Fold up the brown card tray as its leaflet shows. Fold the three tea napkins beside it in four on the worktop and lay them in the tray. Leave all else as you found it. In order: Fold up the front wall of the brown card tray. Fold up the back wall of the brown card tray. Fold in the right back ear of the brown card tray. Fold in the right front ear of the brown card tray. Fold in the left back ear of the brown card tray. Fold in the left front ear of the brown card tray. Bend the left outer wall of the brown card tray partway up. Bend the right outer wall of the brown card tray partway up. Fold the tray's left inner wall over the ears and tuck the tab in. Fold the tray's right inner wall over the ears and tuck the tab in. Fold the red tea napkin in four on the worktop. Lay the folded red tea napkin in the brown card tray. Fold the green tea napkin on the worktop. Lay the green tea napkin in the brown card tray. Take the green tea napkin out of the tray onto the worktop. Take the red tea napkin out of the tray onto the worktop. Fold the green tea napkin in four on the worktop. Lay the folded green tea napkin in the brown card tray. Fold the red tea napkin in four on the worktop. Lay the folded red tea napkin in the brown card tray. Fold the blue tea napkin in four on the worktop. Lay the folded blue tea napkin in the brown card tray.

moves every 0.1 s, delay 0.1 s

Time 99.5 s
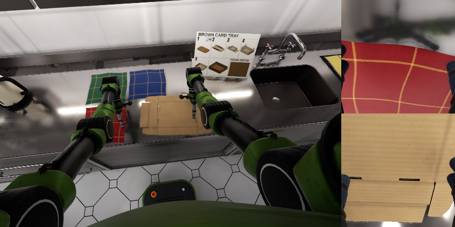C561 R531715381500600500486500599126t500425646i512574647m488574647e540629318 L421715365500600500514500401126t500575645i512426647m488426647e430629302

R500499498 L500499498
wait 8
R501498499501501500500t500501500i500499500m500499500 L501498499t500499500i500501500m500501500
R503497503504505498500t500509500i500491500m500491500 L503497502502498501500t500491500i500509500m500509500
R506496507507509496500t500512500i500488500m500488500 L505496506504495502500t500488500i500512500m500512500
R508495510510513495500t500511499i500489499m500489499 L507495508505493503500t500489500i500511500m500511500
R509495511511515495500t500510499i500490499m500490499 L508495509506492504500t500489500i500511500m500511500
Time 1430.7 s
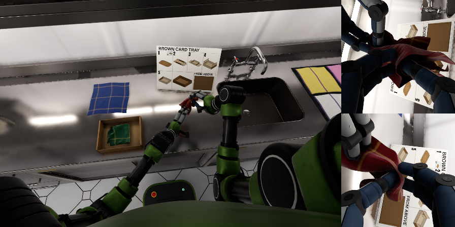C561 R527664361441552562481416551000t500493643i512509646m488508645e552655257 L518676350552492585504600507002t500509645i512491646m488491646e439655231

Lt500496500i500505500m500505500
Lt500495500i500505500m500506500
Lt500494499i500506499m500507499
Lt500497499i500505499m500506499
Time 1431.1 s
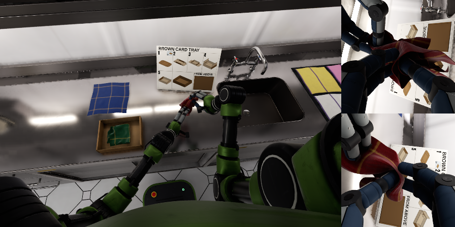C561 R527664361441552562481416551000t500493643i512508646m488508645e552655257 L518676350552492585504600507000t500508647i512493648m488492648e439655231

Lt500492497i500506498m500508497
Lt500488495i500509496m500511495
Lt500485493i500511495m500513494
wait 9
R499502500500501500500 L497501501499502501500
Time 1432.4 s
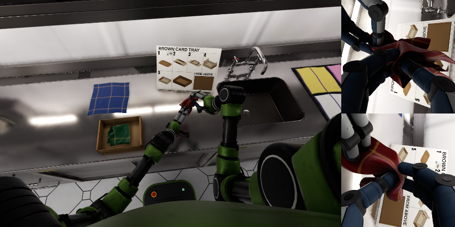C561 R527664361441552562481416551000t500493643i512508646m488508645e552655257 L518676350552492585504600507000t500508647i512494648m488493648e439655231

R499505500499503499500 L496502502498504502500
R498508501499505497500 L493503504497506503500
R498509501498506496500 L493503505497507504500
R498510502498507496500 L492503506496508505500
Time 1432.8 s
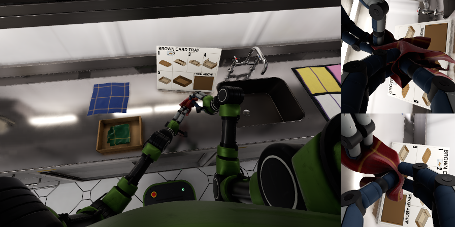C561 R527666362444553564481417553000t500493643i512508646m488508645e551655256 L517677351556495583503600505000t500508647i512494648m488493648e439655232

R497511502498507496500 L491504506496510505500
R497512503497508495500 L490504507495511506500
R497514503497509494500 L489505508494512506500
R497515503497510494500 L489505509494512506500
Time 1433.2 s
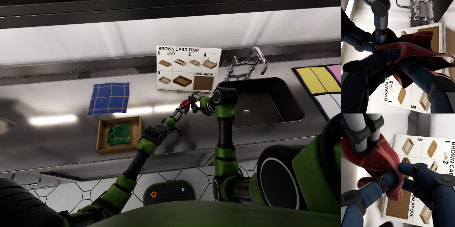C561 R527670363452557566481419556000t500493643i512508646m488508645e551655255 L515679354564502577497600500000t500508647i512495648m488493648e440655233

R497516504497511494500 L489506510494513507500
R497517504497511494500 L488506510494513507500
R496516504497511494500 L488506510493514507500
R496516504497510494500 L488506509493513507500
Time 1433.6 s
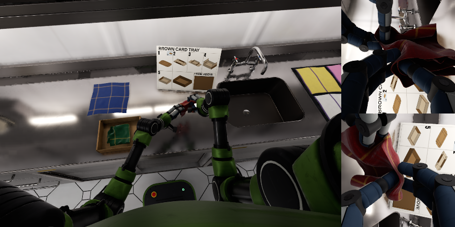C561 R526674364462562569483422560000t500493643i512508646m488508645e551655255 L512681356573510568490599495000t500508646i512495647m488493648e443655238

R497516504497510494500 L489505509494513507500
R497514503497509494500 L490505508494512507500
R497513503497509494500 L490505508495511506500
R497511502497508495500 L491505507495510505500
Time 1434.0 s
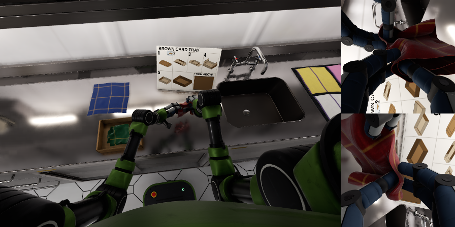C561 R526680366474566570485425565000t500493643i512508646m488508645e551655257 L509683359580520556482598490000t500508646i512495647m488493648e445655246

R498511502498507496500 L492504507496509505500
R498510502498506496500 L493504506496508505500
R498509502498506497500 L494502505496507504500
L495502503
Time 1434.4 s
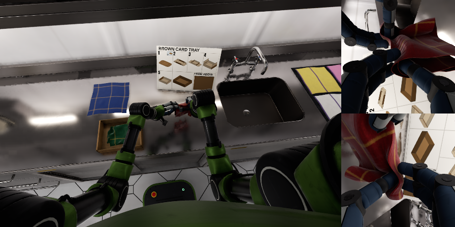C561 R525684367483570570487428568000t500493643i512508645m488507645e550655258 L506685361584528546475596487000t500508646i512495647m488493648e446654253

hold
R500501499500501499500 L498500499500501501500
hold
hold
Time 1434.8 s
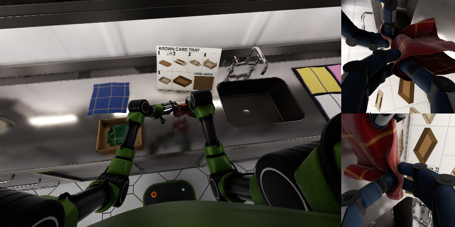C561 R525685367487571570488429569000t500493643i512508645m488507645e550655259 L505685362585530542473595486000t500507646i512495647m488493649e446653256

hold
hold
R500499499
hold
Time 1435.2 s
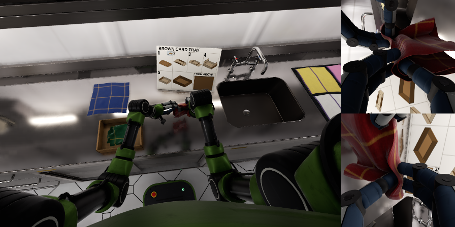C561 R525685367487571570487429569000t500493643i512508645m488507645e550655259 L505685362585531542473595487000t500507646i512495647m488493649e446653256

hold
hold
hold
hold
